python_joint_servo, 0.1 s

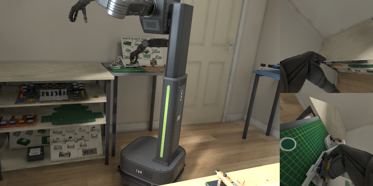R joints -13 45 -10 111 38 -47 -33, 418 -306 867, 23 -29 -93, 68 73 -6, 10, tips 9 22 105, 13 55 106, 5 36 62, -8 33 56, -18 33 50. L joints -61 74 81 131 80 -76 26, 377 403 1196, 0 0 -100, -100 0 0, 81, tips 13 10 103, 18 -89 104, 3 -90 105, -11 -90 102, -24 -88 86. Torso joints 845. Base. Camera -656 1469 1205, 46 -84 -29, -86 -50 6
right.servo_j([-0.235, 0.792, -0.172, 1.938, 0.671, -0.815, -0.569])
right.gripper.move(0.010)
right.move_thumb(0.009, 0.022, 0.105)
right.move_index(0.013, 0.055, 0.106)
right.move_middle(0.005, 0.036, 0.062)
right.move_ring(-0.008, 0.033, 0.056)
right.move_little(-0.018, 0.033, 0.050)
left.servo_j([-1.063, 1.300, 1.406, 2.286, 1.403, -1.323, 0.461])
left.gripper.move(0.081)
left.move_thumb(0.013, 0.010, 0.103)
left.move_index(0.018, -0.089, 0.104)
left.move_middle(0.003, -0.090, 0.105)
left.move_ring(-0.011, -0.090, 0.102)
left.move_little(-0.024, -0.088, 0.086)
torso.move(0.845)
base.move(0.000, 0.000, 0.000)

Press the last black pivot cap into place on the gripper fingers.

right.servo_j([-0.233, 0.797, -0.175, 1.922, 0.688, -0.801, -0.581])
right.gripper.move(0.009)
right.move_thumb(0.014, 0.025, 0.105)
right.move_little(-0.017, 0.033, 0.050)
left.servo_j([-1.062, 1.309, 1.406, 2.285, 1.402, -1.325, 0.469])
